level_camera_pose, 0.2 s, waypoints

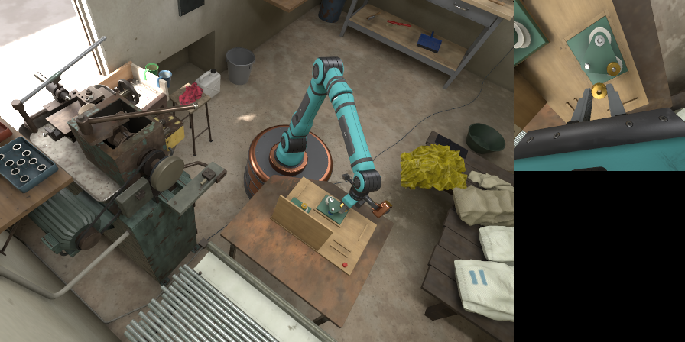R 545 1156 629, 0 100 0, 78 0 62, 27. Base. Camera 2077, 10 82 56, 99 -13 0
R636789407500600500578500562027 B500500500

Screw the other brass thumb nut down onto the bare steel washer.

R631789420500600500540500592000 B499501500
